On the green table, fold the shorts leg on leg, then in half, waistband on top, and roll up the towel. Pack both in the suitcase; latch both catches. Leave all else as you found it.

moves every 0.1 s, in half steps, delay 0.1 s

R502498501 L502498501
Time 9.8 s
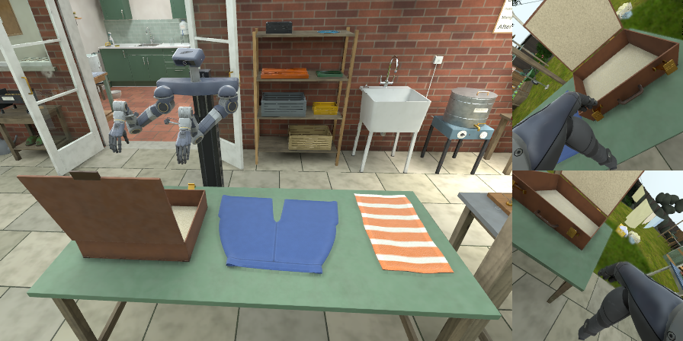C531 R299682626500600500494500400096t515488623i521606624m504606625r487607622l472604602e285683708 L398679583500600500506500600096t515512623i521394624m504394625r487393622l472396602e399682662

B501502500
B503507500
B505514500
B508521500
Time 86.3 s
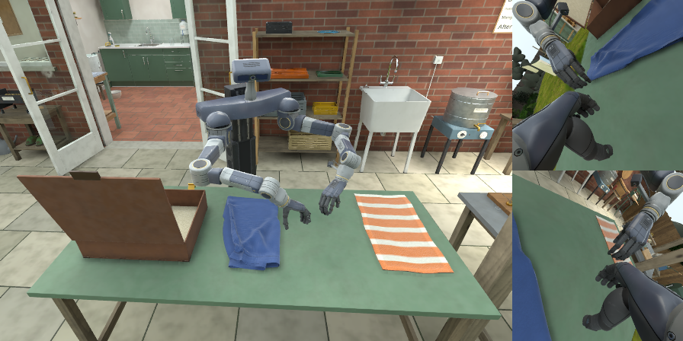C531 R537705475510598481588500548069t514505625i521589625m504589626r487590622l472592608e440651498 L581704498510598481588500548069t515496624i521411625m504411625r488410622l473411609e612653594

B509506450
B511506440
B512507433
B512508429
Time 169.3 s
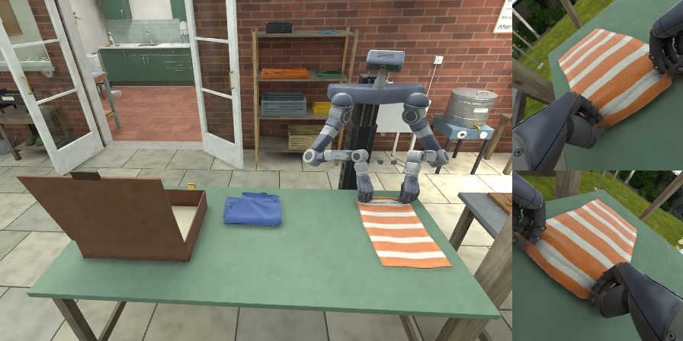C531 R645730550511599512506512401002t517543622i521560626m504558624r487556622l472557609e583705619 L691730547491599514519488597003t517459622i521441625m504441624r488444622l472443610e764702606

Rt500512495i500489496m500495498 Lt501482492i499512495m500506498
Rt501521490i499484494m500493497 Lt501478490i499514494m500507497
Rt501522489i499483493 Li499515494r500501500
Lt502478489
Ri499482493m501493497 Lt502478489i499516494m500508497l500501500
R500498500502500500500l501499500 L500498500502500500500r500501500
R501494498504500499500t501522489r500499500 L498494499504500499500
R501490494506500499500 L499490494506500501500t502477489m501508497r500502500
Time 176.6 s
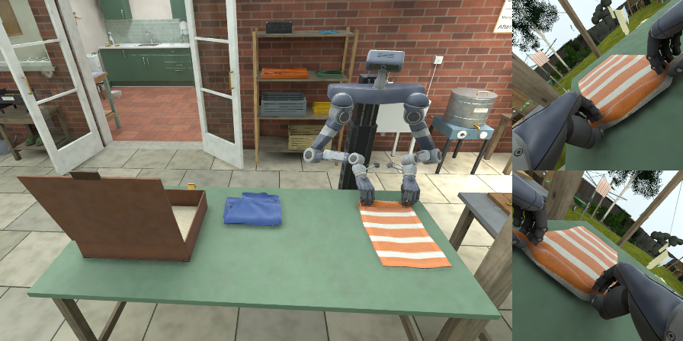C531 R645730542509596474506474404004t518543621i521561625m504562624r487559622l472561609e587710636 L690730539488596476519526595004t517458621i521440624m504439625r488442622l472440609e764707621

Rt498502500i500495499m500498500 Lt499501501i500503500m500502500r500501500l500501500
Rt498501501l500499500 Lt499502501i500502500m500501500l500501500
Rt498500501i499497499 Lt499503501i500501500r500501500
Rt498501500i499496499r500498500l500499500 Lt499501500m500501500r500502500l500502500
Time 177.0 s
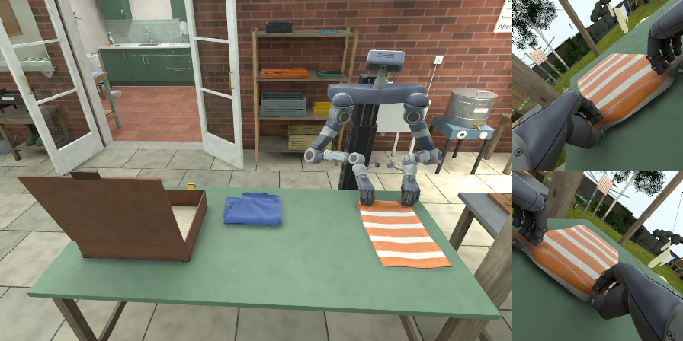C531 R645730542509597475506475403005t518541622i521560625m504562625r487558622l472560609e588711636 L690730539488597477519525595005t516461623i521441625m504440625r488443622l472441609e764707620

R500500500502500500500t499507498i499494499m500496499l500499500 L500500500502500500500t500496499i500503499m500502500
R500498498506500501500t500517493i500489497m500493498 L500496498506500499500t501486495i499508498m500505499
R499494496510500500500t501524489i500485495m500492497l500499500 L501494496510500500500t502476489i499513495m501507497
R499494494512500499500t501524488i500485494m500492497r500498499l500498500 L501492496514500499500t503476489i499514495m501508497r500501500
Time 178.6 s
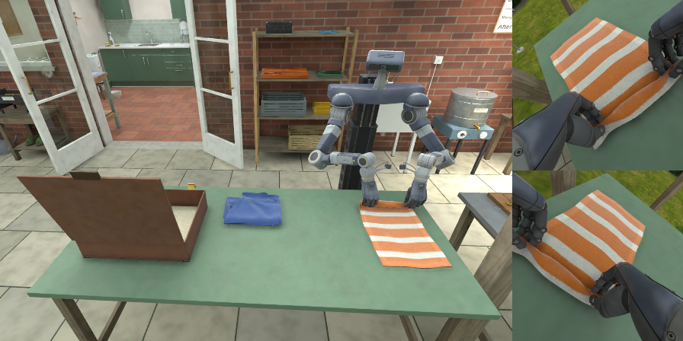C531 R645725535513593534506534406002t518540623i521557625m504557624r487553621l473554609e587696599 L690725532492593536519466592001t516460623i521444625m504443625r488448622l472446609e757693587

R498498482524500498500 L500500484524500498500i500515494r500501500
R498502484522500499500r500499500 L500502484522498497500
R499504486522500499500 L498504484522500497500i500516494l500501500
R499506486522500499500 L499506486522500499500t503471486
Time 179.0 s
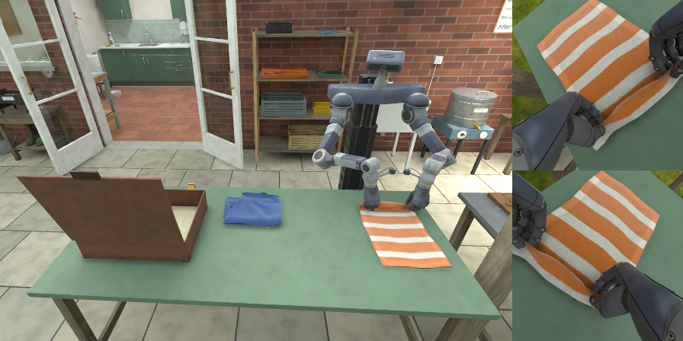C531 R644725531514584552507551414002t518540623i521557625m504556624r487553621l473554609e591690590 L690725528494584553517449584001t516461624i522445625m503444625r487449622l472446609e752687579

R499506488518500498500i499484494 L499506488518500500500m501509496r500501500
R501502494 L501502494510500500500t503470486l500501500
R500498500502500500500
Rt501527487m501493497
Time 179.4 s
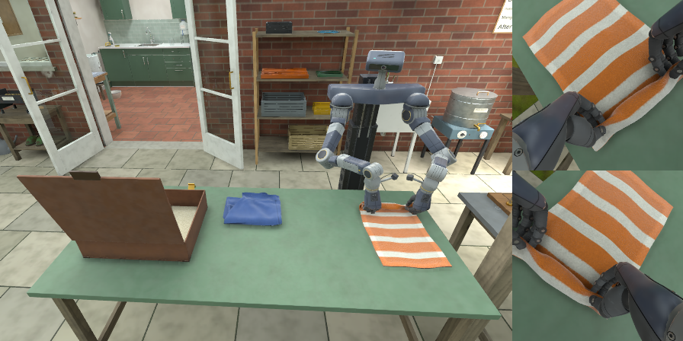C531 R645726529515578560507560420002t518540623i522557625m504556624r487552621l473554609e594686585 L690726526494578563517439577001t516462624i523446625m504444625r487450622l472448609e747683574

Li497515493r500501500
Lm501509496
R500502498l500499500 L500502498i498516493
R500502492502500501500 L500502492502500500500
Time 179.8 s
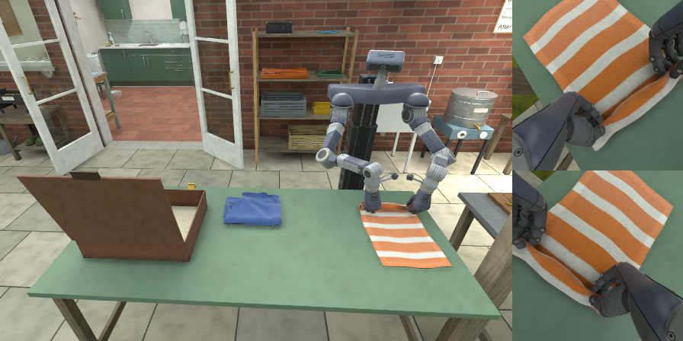C531 R644726529515578561507560421002t518540623i522557625m505556624r487552621l473554609e594686585 L690726526494578562517439577001t515461624i520445625m504445625r487451622l472448609e748683574

R500502490m500492497 L500502490
R500502492502500500500 L500502492
R498502492i498484493 L500502492500500500500t503469485
R498502492t501528486r500499500 L499502494
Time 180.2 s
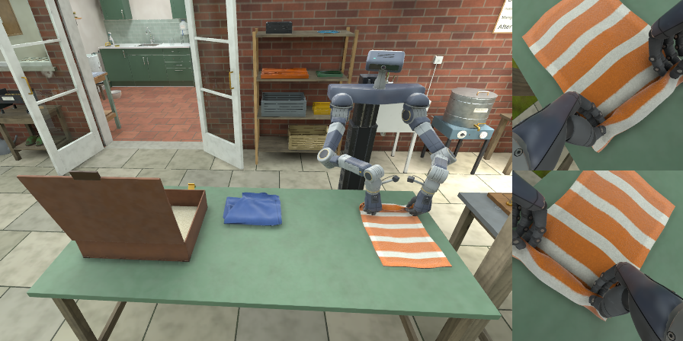C531 R644727527515577562507562422002t518540623i522557625m505556624r487552621l473553609e596684583 L690727524494577563517438577001t516461624i523446625m504444625r487451622l472448609e746682573

R499502496 L499502496
Ll501501500
hold
hold
R502498501486500501500t501527487m500493497 L499498502486500501500t502470486i497515494
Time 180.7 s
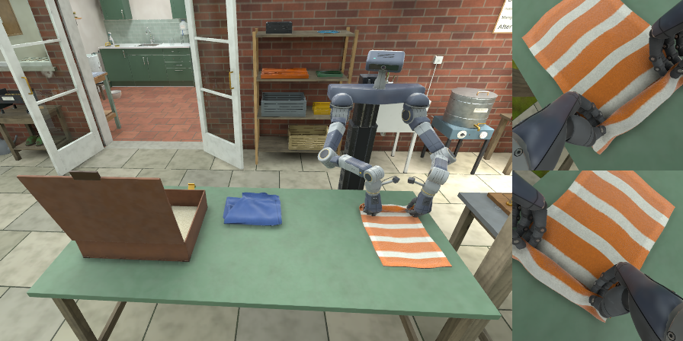C531 R644727526515577562507562422002t518540623i522557625m505556624r487551621l473553609e596684582 L689727523494577563517438577001t517461624i523446625m504444625r487451622l473449609e745681572

R502496501472500502500t500518493i498489496m500496499r500502500l500502500 L499496502472500502500t501479491i497510496m500506497r500497500l499497500e529516520
R502494501472500502500t498505499i499497499m500499500r500505500l500505500 L499494502472500502500t499494498i498502499m500501499r500493500l499494500
R502494500478500501500t497495501i499502500m500503501r500508500l499508500e482510519 L500494500478500501500t499503500i499496500m500497500r500493500l500492500
R500496498482500500500t497494501i500502500m500503501l500506500 L500496498482500500500t499505500i500495500m500496500r500493500l500493500
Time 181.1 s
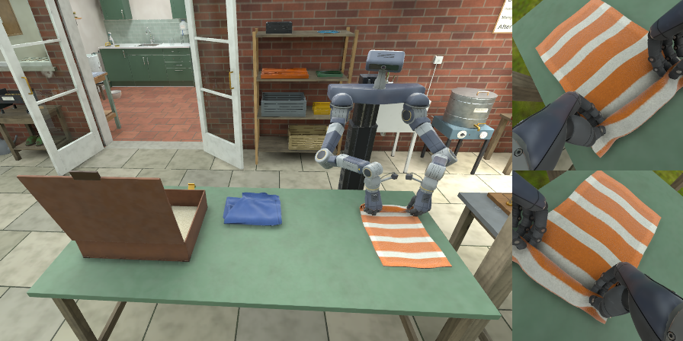C531 R645727525513586549506549413003t517539624i521558626m504557625r487553621l473555609e593688587 L689727522493586551518451585002t516462624i521445625m504444625r487448622l472447609e750684576

R500498498482502500500t497494500i500503500m500504500r500505500l500505500 L500498498482500502500t499505500i500496500m500496500r500495500l500494500
R500498498482500502500t498495500i500503500m500504500r500504500l500504500 L500496498482500502500t499506500i500496500m500496500r500495500l500495500
R500496498480500503500t499496500i500503500l500504500 L500494498482500500500t500504500i500496500m500496500r500495500l500495500
R500496498476500502500t500498500m500502500r500503500l500503500 L500496498476500502500r500496500l500496500
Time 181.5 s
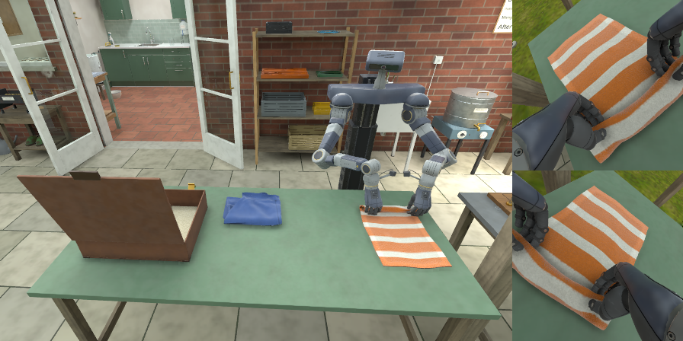C531 R645727524513592536506536407014t515532624i521561626m504561626r487561621l473562609e590690591 L689727521492592538519464591012t515467624i521439625m504439625r487440622l472438609e753687579

R500496500471500501500t501497500i500503500m500503500r500504500l500504500 L500498498470500503500t500503500i500496500m500496500r500495500l500495500
R500496500467500501500i500503500 L500498500467500501500
R502496500466500504500t500497500i500503500m500503500r500503500l500503500 L500496500467500501500t500504500i500496500m500496500r500496500l500496500e518522533
R502496500468500503500i500503500m500503500r500503500l500503500 L500496500468500503500i500498500
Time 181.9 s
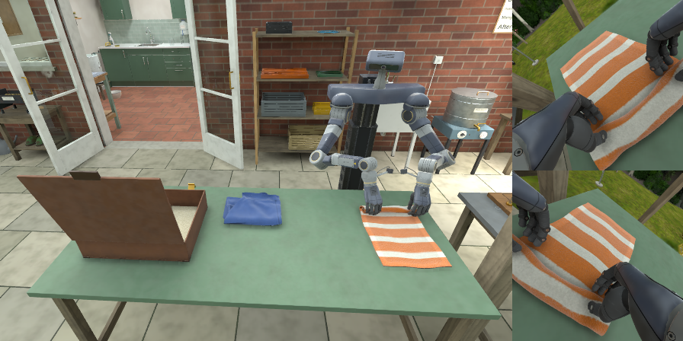C531 R644726522512598516505515401021t515529625i521564625m504565626r487565621l472567609e588696598 L689727519491598517519485597021t515471624i521435625m504435625r487435622l472433609e756693586

R502496500469500501500t500497500i500503500m500503500r500503500l500503500 L500496498468500503500t500504500i500497500m500497500r500497500l500497500
R501498498473500500500i500503500l500503500e498520535 L498496499472500502500
R499500496478500501500t500497500i500503500m500502500r500503500l500503500 L499498496478500501500t500503500i500498500m500498500r500497500l500497500
R499500496480500503500 L499500496482500500500
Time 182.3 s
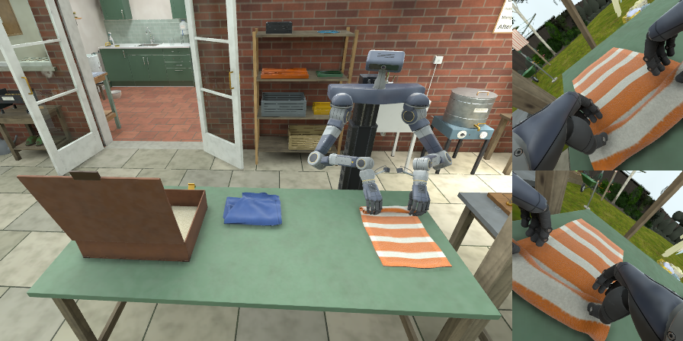C531 R645726521510599492505492400027t515526625i521568625m504568626r487568621l472570609e588701607 L688726518489599493519509598028t515474624i521432625m504432625r487431622l472429609e759698594

R501500496480500503500t500497500i500503500m500503500r500503500l500502500 L499500496482500500500t500502500i500498500m500498500r500498500l500498500
R501500496480500501500i500502500l500502500 L499500496480500503500i500498500
R499500496482500500500t500497500 L501500498482500502500
L500500500490500500500
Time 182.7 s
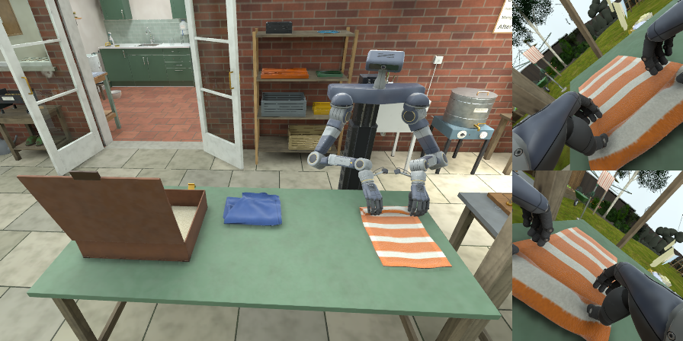C531 R645726519509597477505476403032t515523624i521571625m504571626r487571621l472573609e589705613 L688726515488597479519523595032t514476624i521430625m504430625r487429622l472427609e758702600

hold
Rt501499500
hold
R500498502498500500500
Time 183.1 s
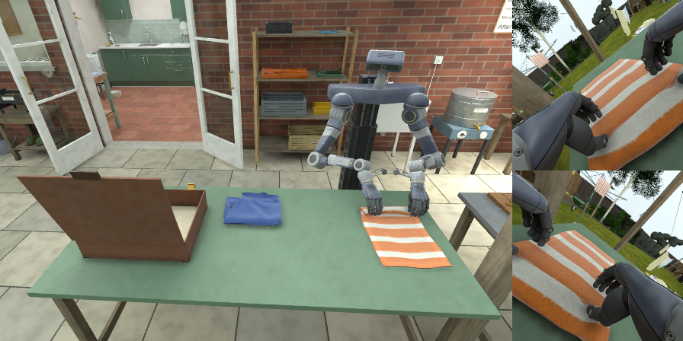C531 R645726518509596473506472404034t515522624i521571625m504571626r487572621l472574609e590707615 L688726515488596474519528594033t514477624i521429625m504429625r487429622l472427609e758704603

hold
R501494504t501497500i500501500m500501500r501502500l500501500 L500494502t501502500i500498500m500498500r500498500l500498500
R501486504 L501486504e506492490
R499478506t500496500i500503500m500503500r500503500l500503500 L499478506t500504500i500497500m500497500r500497500l501497500e508492490
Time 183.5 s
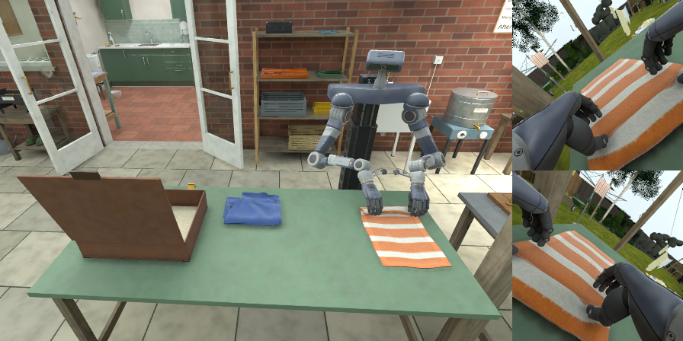C531 R645725518509596472506472404035t515522624i521571625m504572626r487572621l472574609e590707616 L688725515488596474519527594033t515477624i521429625m504429625r487428622l472427609e758704602

R500474508t500498500 L500474508e504492491
R499476513t499497500i500504500m500504500r500504500l500504500 L501476514498500500500t500504500i500496500m500496500r500496500l500496500e504498499
R499486521498500500500r500503500 L501484522496500499500i500497500
R499492533494500501500t500496500i500505500m500505500r500505500l500505500 L501492533494500499500t500505500i500495500m500495500r500495500l500495500
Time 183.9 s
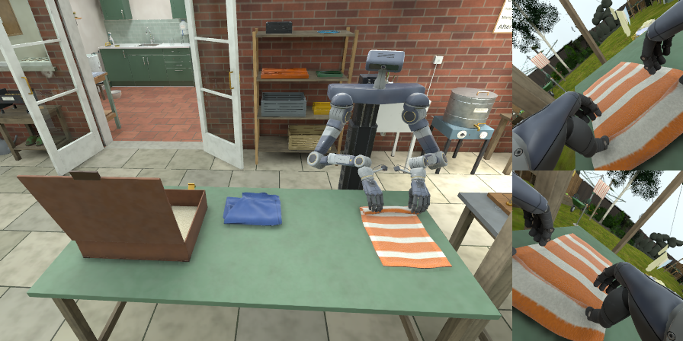C531 R645720520509596472506472404041t515518624i521574626m504575626r487575621l472577609e589706615 L688721517488596474519528594040t515481624i521425625m504426625r487425622l473423609e759702601

R496494544490498502500t500497500r500503500e509520555 L502494545489500498500l500496500
R496496552486498503500t500495500i500505500m500505499r500505500l500505500e515526574 L502494555487502499500t500506500i500495500m500495500r500495500l501496500
R495498559484498504500e527528588 L501496559485502499500l500496500
R495498557484498504500t500495500i500505500m500505500r500505500l500505500e523522589 L501498557483502498500t500505500i500495500m500495500r500495500l500495500e497522575
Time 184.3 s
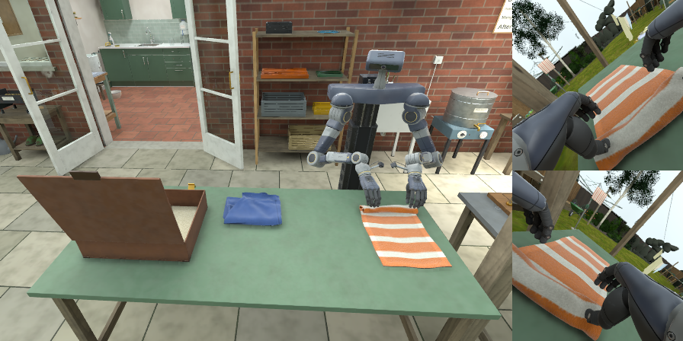C531 R644719528507594465507465407050t515514624i521579626m504580626r487580621l472582609e591711627 L689719526488594467519535592050t515486624i521420625m504420625r487420622l472418609e759707612

R495494550484498504500 L500496553485502497500
R495496542489498505500t500495500i500505500m500505500r500505500l501505500 L502498543489500498500t500505500i500495500m500495500r500495500l500495500
R497502531494498501500t500496500i500504500 L501500531492500500500
R500502518496500501500 L498500519
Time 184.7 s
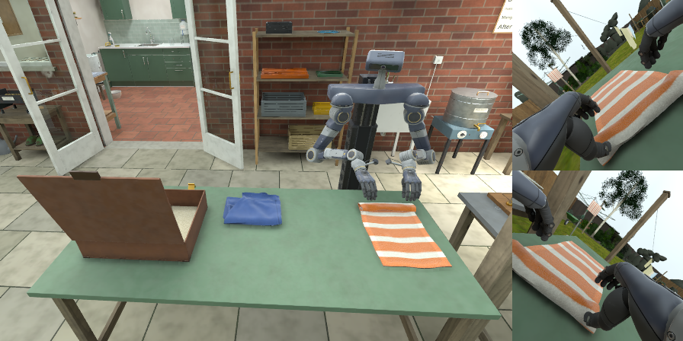C531 R643718539505589455510454412061t515509624i521585626m504585626r487585621l472588609e591712643 L689718536489589456520545587060t515491624i521415625m504415625r487415622l472412609e760710626

R500500508 L500500510
hold
hold
hold
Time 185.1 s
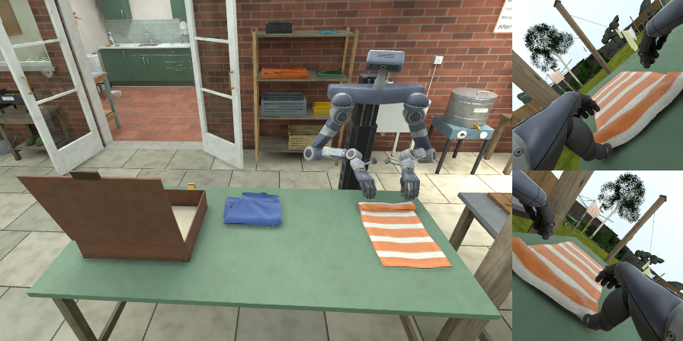C531 R643718541505588453510453412066t515507624i521587626m504587625r487588621l473590609e589711645 L689718539489589455521546586065t515493624i521413625m503413625r487413622l472410609e761710628

Lt503499501i500498500
Lt526485501i501485498m500492501r500497500
Lt550461490i502469491m500474500r499488499l498496499
Lt553437472i505454478m501452491r498466493l495487494
Lt527426456i504464479m501449481r496456486l490475485
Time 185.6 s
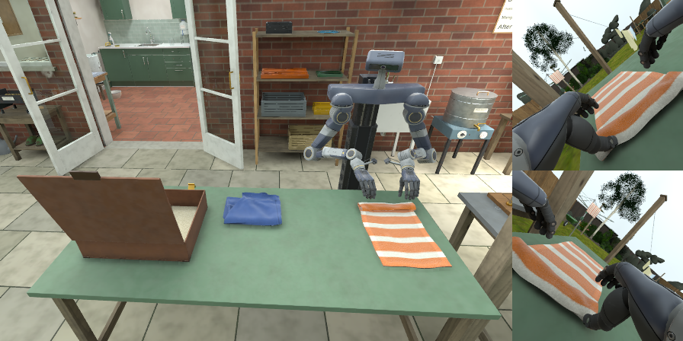C531 R643718541505588453510453412066t515507624i521587626m504587625r487588621l473590609e589711645 L689718539489589455521546586064t540481625i522398623m503404627r487409622l472409609e761710628

Lt493436458i503478484m501461478r496458478l489470477
Lt482461473i501491492l492479482
Lt488484489i501493493m500491492r499489489l497491491
Lt493495498r500495495l499497496
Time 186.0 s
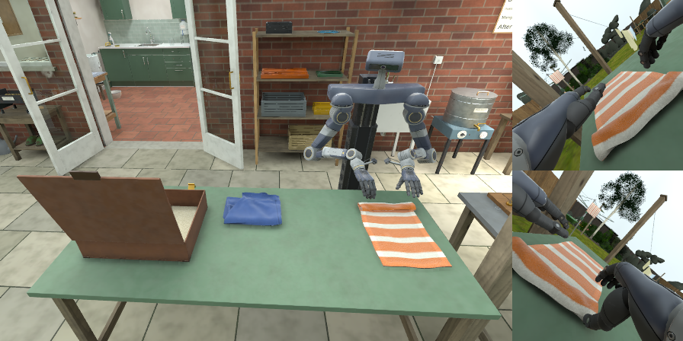C531 R643718541505588453510453412066t515507624i521587626m504587625r487588621l473590609e589711645 L689718539489589455521546586031t563401577i526361602m504350605r483360602l461381590e761710628

Rt502501500i500502500 Lm500499498
Rt523512501i501511499m500508501r500503500 Lt497499500r500499499
Rt549537491i503532490m500530499r499515499l498505498 Lt501500499
Rt554561473i504544481m500550489r498531495l494515493 Lt499499499
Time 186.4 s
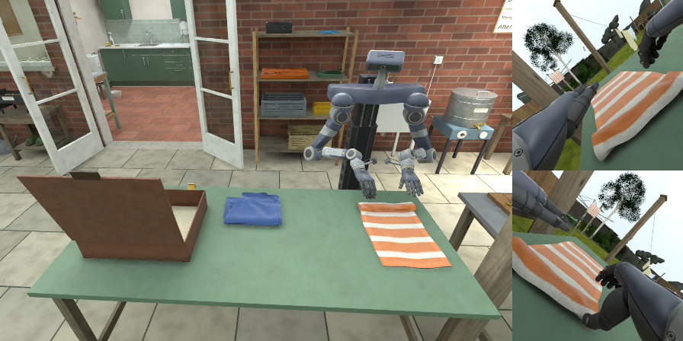C531 R643718541505588453510453412066t520508625i521590626m504589625r487588622l473590609e589711645 L689718539489589455521546586030t556397575i527357597m504347603r483355597l461380589e761710628

Rt530575456i504541475m500553478r496545483l490526484
Rt495566457i503525481m501537478r496538481l490524482
Rt484541471m501516488r497525482l493519483
Rt487517489i501505495m500506494r499511490 Lt501500500
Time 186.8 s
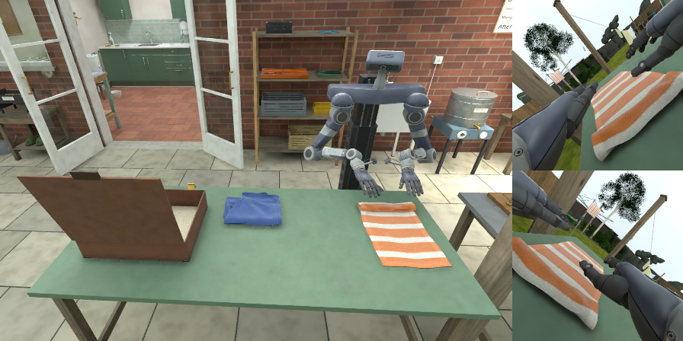C531 R643718541505588453510453412043t572585586i526638602m504647608r484633608l464613596e589711645 L689718539489589455521546586029t556396574i527357597m504347602r483355598l461380589e761710628

Rt493506496r499506494
R499508506t495502500m500502498 L501506504
R501526512r500501499l500500499 L501524512t497499500
R500540518e472484513 L502540518
